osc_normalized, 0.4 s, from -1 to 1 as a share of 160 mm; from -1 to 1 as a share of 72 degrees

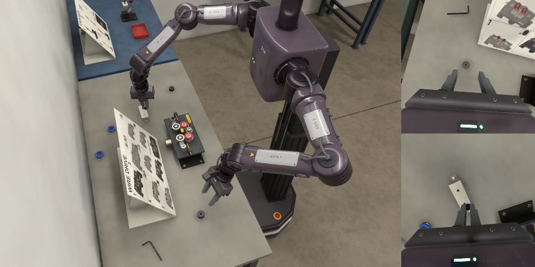R 604 -234 68, 0 0 -100, -98 19 0, 8. L 408 354 121, 42 11 -90, 25 -97 0, 50. Base. Camera 551 923 1224, -12 -62 -77, -98 20 0

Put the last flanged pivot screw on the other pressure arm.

[-0.193, 0.390, 0.226, 0.004, -0.002, 0.359, 0.99, -0.001, 0.002, 0.000, 0.000, 0.000, 0.000, 0.10, 0.000, 0.000, 0.000]
